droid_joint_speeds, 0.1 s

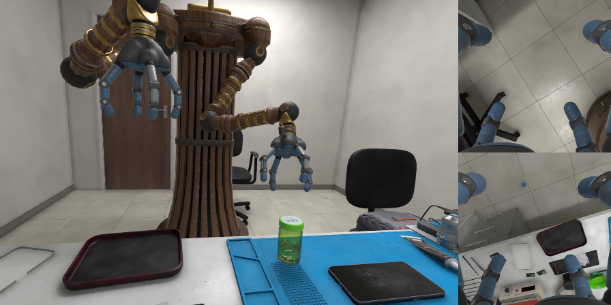R joints 43 60 -70 106 64 -116 27, 664 -206 266, 0 0 -100, 91 42 0, 150, tips 0 -88 179, 82 0 179, 0 82 179, -82 0 179. L joints -77 36 110 120 -5 -88 56, 621 244 52, 51 -16 -84, 10 -97 24, 150, tips 0 88 179, 81 0 179, 0 -81 179, -81 0 179. Torso joints 371. Camera 1278 -73 271, -97 17 -18, 16 99 6

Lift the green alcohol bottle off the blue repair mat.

[-0.17, -0.03, 0.01, -0.01, -0.04, 0.02, 1.81, 0.32, 0.000, 0.030, 0.000, -0.033, 0.000, 0.000, 0.000, -0.033, 0.000, 0.034, 0.000, 0.000, 0.10, 0.13, 0.20, -0.25, 1.02, 0.52, -0.21, 0.32, 0.000, -0.030, 0.000, -0.038, 0.000, 0.000, 0.000, 0.038, 0.000, 0.038, 0.000, 0.000, 0.000]
